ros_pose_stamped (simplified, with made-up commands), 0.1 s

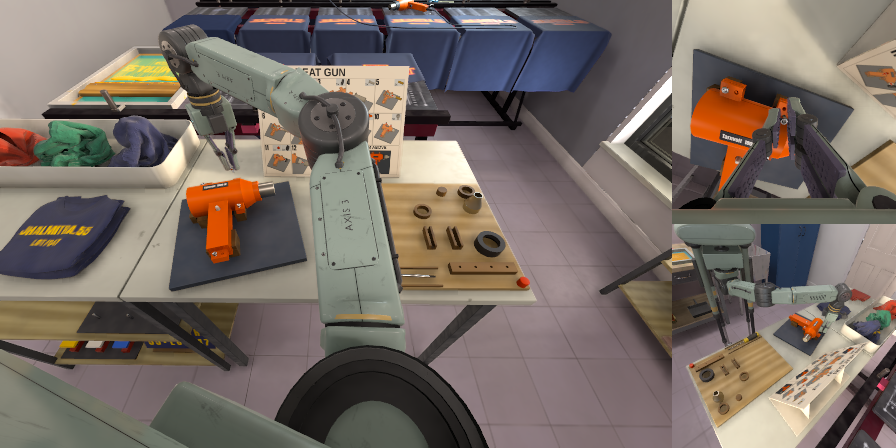R 654 471 123, -4 -4 -100, 82 -57 -1, 8. Base. Head 20 50. Camera 228 27 536, 60 22 -77, 34 -94 0
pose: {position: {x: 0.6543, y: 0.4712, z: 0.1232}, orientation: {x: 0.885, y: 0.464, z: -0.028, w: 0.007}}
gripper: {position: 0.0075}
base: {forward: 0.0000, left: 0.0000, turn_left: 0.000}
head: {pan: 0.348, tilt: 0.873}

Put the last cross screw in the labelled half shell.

pose: {position: {x: 0.6564, y: 0.4708, z: 0.1196}, orientation: {x: 0.886, y: 0.464, z: -0.024, w: 0.006}}
gripper: {position: 0.0053}
base: {forward: 0.0000, left: -0.0002, turn_left: 0.000}
